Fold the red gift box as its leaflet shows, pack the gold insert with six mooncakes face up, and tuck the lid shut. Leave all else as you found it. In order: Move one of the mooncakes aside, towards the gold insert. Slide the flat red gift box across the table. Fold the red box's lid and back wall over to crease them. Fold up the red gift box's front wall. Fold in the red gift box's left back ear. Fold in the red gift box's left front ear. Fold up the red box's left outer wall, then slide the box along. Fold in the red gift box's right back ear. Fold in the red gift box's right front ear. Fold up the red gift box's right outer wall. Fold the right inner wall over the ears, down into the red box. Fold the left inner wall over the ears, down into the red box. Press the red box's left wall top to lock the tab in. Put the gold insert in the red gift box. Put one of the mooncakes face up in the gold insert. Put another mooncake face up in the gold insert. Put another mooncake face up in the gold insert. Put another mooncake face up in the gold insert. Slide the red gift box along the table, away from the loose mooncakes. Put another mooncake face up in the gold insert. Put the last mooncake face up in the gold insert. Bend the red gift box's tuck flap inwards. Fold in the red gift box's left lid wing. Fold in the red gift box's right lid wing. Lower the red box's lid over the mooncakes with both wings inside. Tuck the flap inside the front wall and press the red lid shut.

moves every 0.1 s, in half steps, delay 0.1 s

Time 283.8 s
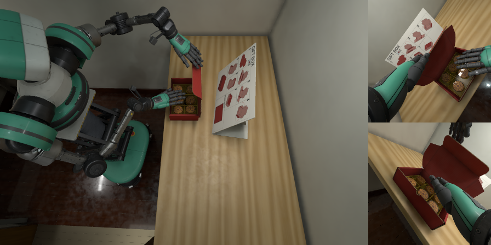C567 R467731378526595518587469539030t556604574i527644597m504653602r482645597l460622585e389715291 L489686417494600506412491547029t555396575i527356597m505347602r483354597l460377585e412674467

R450560531510512498500e446526516 L507510616493516492500
R475562515e468514502 L505510615492516494500
R496560500e484506497 L505520611493518492500e456490519
R501554498e487504498 L501540605494518493500e470534503
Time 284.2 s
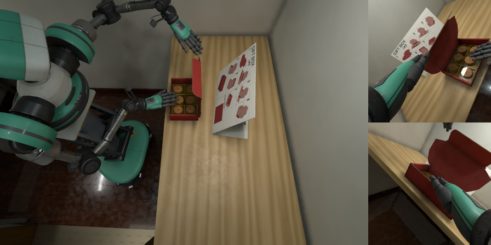C567 R459743384528594521589466531030t556604574i527644597m504653602r482645597l460622585e379721295 L490688440500600501418499557029t555396575i527356597m505347602r483354597l460377585e397665477

R501534498e494502499 L495570586494518495500
R500518500 L487592565494518495500
Rl500499501 L485606550494518495500
L486610544494518493500
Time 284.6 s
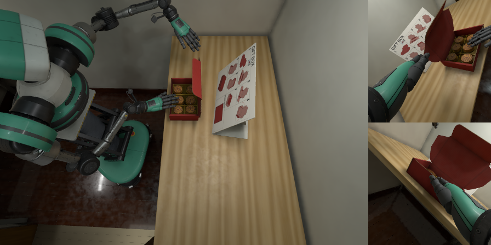C567 R459747383530593521588465531030t556604574i527644597m504654601r482645597l460625582e377721295 L489703455504600495426506567029t555396575i527356597m505347602r483354597l460377585e391674477

Rl500499502 L504604537494516493500
Rm500498502r500499501l500498503 L530596530494516495500
Rl500498503 L565568509492518494500
Rr501499502l501497505 L588540482493518492500
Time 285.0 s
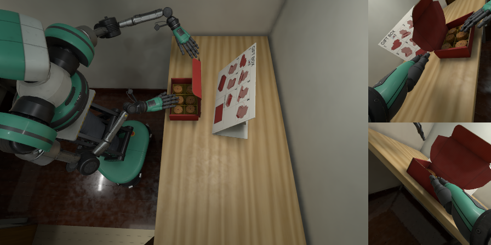C567 R459747383530593521588464531030t556604574i527644597m504654601r482645597l459626581e377721295 L491723462508599490434513574029t555396575i527356597m505347602r483354597l460377585e392684472

Rm501499502r501499502 L597518451494518490500
Rl501495506 L586510430494516493500
Rl501493509 L560506440495512496500
Rm501500500 L530502470499506497500
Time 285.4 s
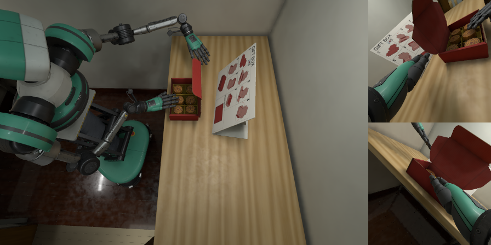C567 R460747383531593520588464531030t556604574i527644597m505654601r483645598l460625583e377721295 L509727452511598483445520581029t555396575i527356597m505347602r483354597l460377585e412686461

Rm500499500
R496518500m500499500l501494507
Rm499499501r500500499l501493508
Rm499500500
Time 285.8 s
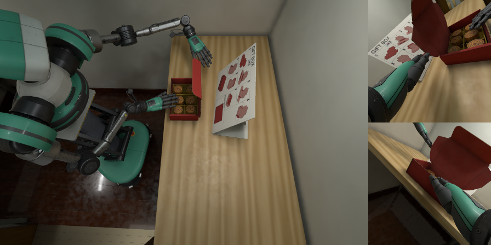C567 R460747383531593520588464532030t556604574i527644597m505653602r483644599l460624584e377721295 L511727450511598483446521582029t555396575i527356597m505347602r483354597l460377585e416686457

Rr500501499l501494506
hold
Rl501495505 L502500501
hold
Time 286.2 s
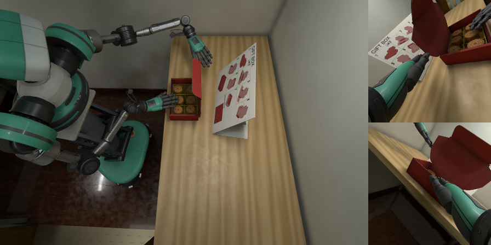C567 R459747383530593520588464532030t556604574i527644597m504653602r483646597l460622586e377721295 L511727450511598483446521582029t555396575i527356597m505347602r483354597l460377585e416686458

Rr500499501l501495505
hold
Rl501495505
L496502498
R498516499 L486500491
R498518499l501496505 L471500486
L455500487500496500500
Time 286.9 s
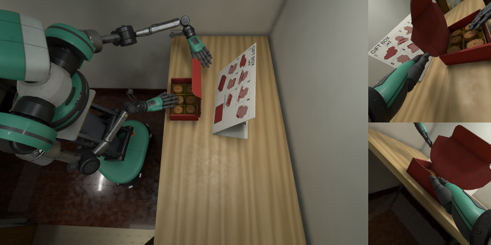C567 R460747383530593520588465532030t556604574i527644597m504653602r483645597l460621586e377721295 L510727449511598483446521582029t555396575i527356597m505347602r483354597l460377585e414686458

Rr499499501 L443504489498492499500
Rl501496505 L438508486498484499500
L442508483499478502500
Rl501496505 L452504479499476502500
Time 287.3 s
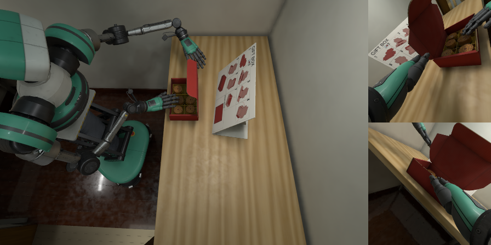C567 R460747383531593520588464532030t556604574i527644597m504653602r482644598l460623585e377721295 L500727447513598483441521578029t555396575i525357597m505347602r483354597l460377585e400690466

L463498476500476500500i503500500
L468496474500474500500
Rr501500500 L471492473500474500500i504500500
L469482472500476500500i504499499
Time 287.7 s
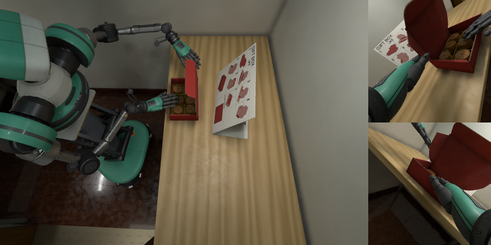C567 R460747383531593520588464532030t556604574i527644597m504653602r482644598l460624584e377721295 L492727443515598486428521566029t555396575i525357598m505347602r483354597l460377585e386690471

L468472469500478500500
Rl501494507 L469466468500480500500i504499498
L475468464500480500500i504499498
Rr500501500 L484474455501484498500e485496504
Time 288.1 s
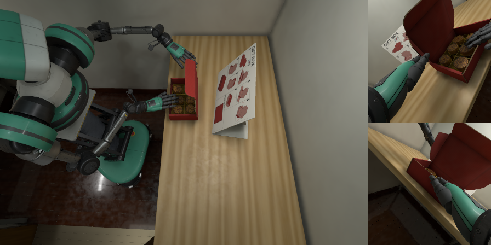C567 R459747383531593520588464532030t556604574i527644597m504653602r483644598l460623585e377721295 L485723437517598489417520553028t555396575i525358599m505347602r483354597l460377585e377690472

Rl501495506 L493480450501488498500i505497497
L501488452500492500500i507496496
Rr500500499l501496505 L509492458500494500500i508497496
Rr500499500l501495506 L514496462500496500500i508497496
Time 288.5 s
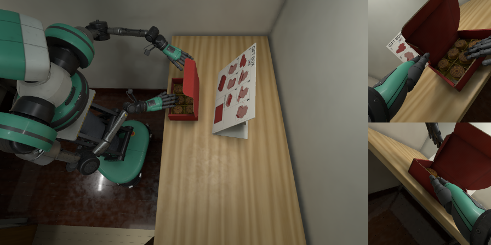C567 R459747383531593520588464532030t556604574i527644597m504653602r483646596l460623585e377721295 L483718429518598491412521543029t555396575i524357598m505347602r483354597l460377585e376689473

Rr499501499 L511496477501498498500
Rr500499501l501493507 L499502517501504498500
Rr500499501 L492508558501512498500i502499498
L499518581500516500500i501500499
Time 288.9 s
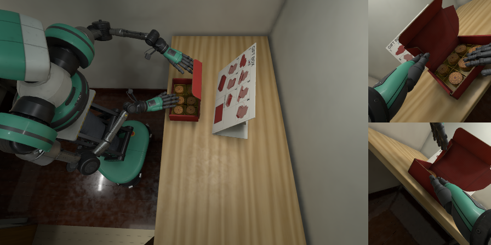C567 R460747383531593520588464532030t556604574i527644597m504653602r482646596l460624584e377721295 L484718425519598491411521541030t555396575i531355595m505347602r483354597l460377585e378689473

Rl501494506 L509520575500516500500
L510514545i498501501
L506504516i496501502
Rr500499501l500496505 Li496501502
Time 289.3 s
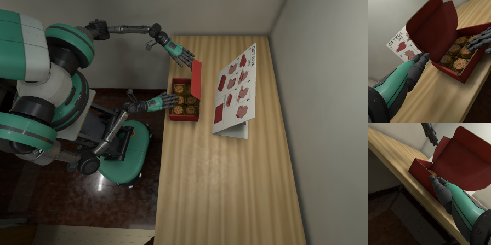C567 R460747383530593520588464532030t556604574i527644597m504653602r482645597l460621586e377721295 L484721438519598489416522549030t555396575i531355594m505347602r483354597l460377585e375688473

Rm501500501
Li499501501
Rm500500501
Rm500498502
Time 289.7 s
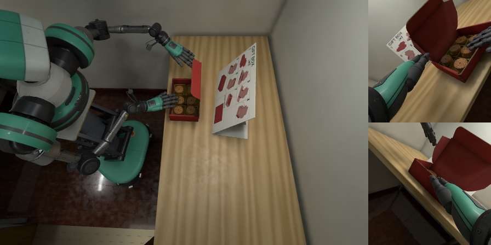C567 R460747383531593520588464532031t556604574i527644597m504655600r482644598l460622586e377721295 L484721439518598490416521549029t555396575i527357597m505347602r483354597l460377585e375688473

R496512498502502505500m500497503r500501500l501495505 L487504498
R497492501501504507500m500495505l501496504 L451514492496500500500
R498468504501508507500m500495506 L413526483492498498500
R502448505502508505500m500499500l501498502 L400532468491496496500
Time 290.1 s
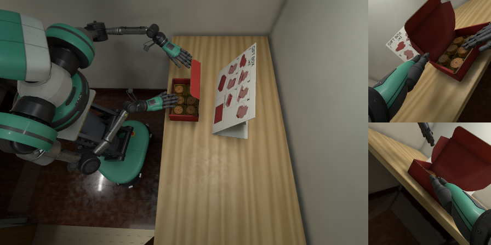C567 R460746384529594520589466531029t556604574i527644597m504652604r482646597l460619590e377721295 L479723437519597488416522549029t555396575i527357597m505347602r483354597l460377585e371690472

R505438494502506501500l500503497 L410532448491494496500
R510450451497496501500l499505495 L439534422491494496500
R513466411495488502500e513484417 L469538403490496498500
R517476391495482502500e514474391 L485538391492496498500
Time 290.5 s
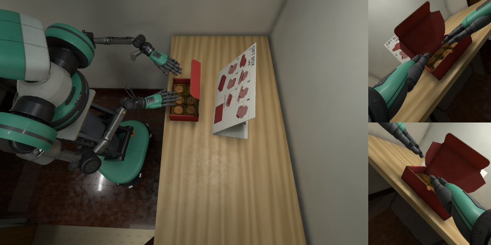C567 R461736379529594519589467530028t556604574i527644597m504650607r482645598l460622587e379721295 L463729426523596483415528544029t555396575i527357597m505347602r483354597l460377585e352698464

R517474389496480503500e510466390 L491536389493496497500
R517474391496480505500 L490534391491496496500
R517474391494480504500 L490538404491496496500
R521476390495482502500 L494548442
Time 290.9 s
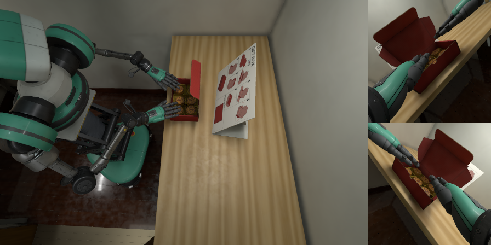C567 R464731357524595519585469543028t556604574i527644597m504650607r482645598l460623585e381715274 L462736404525594478414532540029t555396575i527357597m505347602r483354597l460377585e351705456

R529478392495482502500 L499556479
R540484397494482504500 L500556500
R551488402494480504500 L499546502
R559488404496480505500 L499526502r499500500
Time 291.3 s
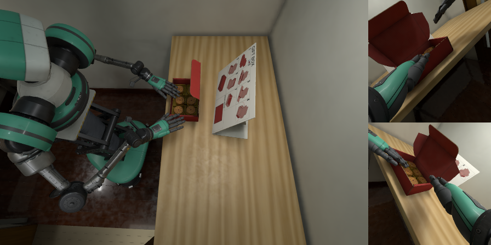C567 R470727336521596518579472555028t556604574i527644597m504650607r482645598l460623585e381704257 L461746399527594477414534539029t555396575i527357597m505347602r483353596l460377585e350709450

R567490410496482503500 L497518501499500502500m499500499r500502502
R581496428496482503500 Lm499500499r500502502
R595502454495482502500 Lm499500500r500503503l500502502
R604506492495480502500 Lr500504504l500502503
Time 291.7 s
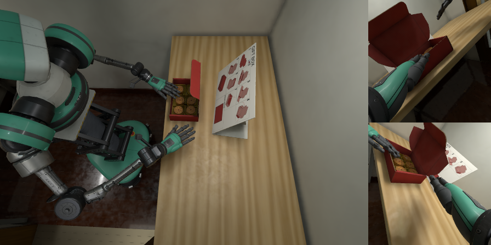C567 R484725319517597518571475565028t556604574i527644597m504650607r482645598l460623585e387694251 L462747399529593477415536539029t555396575i527357597m504347601r482352594l460376584e349709450

R600510528495480502500 Lm500500501r500504504
R592510557495480502500 Lr500504504
R575508567493484501500 Lr500503502
R544506547496490500500 L495518502m501500500r500504503
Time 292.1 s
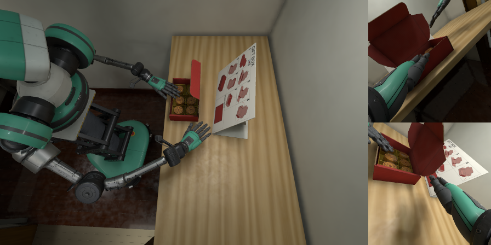C567 R503727325513598517562479575028t556604574i527644597m504650607r482645598l460623585e404691265 L462747399530593477415537539029t555396575i527357597m504346602r482354597l460376584e349709450

R515504520 Lm501501501r500503501l500502502
Lr500503502
Lr499501499
Lm500501500r500499498l500503504
